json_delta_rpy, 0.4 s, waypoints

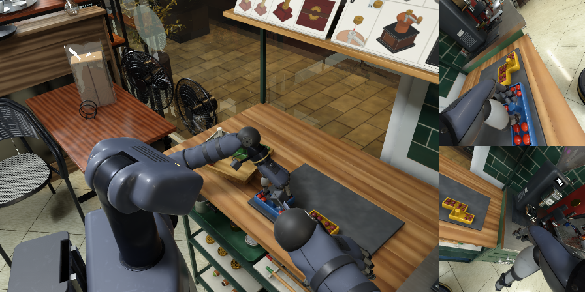R 404 -76 1090, 0 0 -100, 100 0 0, 96, tips 15 -12 123, 21 106 124, 4 106 125, -13 107 122, -28 104 102. L 463 325 902, -1 1 -100, -59 81 1, 24, tips 15 -27 124, 24 -65 126, 6 -67 125, -10 -41 66, -22 -39 60. Base. Camera 90 -434 1761, 21 77 -60, 95 -31 -7

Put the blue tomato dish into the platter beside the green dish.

{"right": {"position": {"x": -0.1, "y": 0.4, "z": -0.2}, "rotation": {"roll": 0.0, "pitch": -0.1, "yaw": 0.0}}, "left": {"position": {"x": 0.4, "y": 0.0, "z": -6.5}, "rotation": {"roll": -0.4, "pitch": -0.4, "yaw": 0.0}, "grip": 0.11, "thumb": {"thumb_x": 0.1, "thumb_y": -6.8, "thumb_z": 0.0}, "index": {"index_x": 0.0, "index_y": 9.3, "index_z": 0.1}, "middle": {"middle_x": 0.0, "middle_y": 6.1, "middle_z": 0.0}, "ring": {"ring_x": 0.0, "ring_y": -0.2, "ring_z": -0.2}, "little": {"little_x": 0.2, "little_y": 0.1, "little_z": 0.0}}, "base": {"forward": -0.9, "left": 0.0, "turn_left": 0.0}}
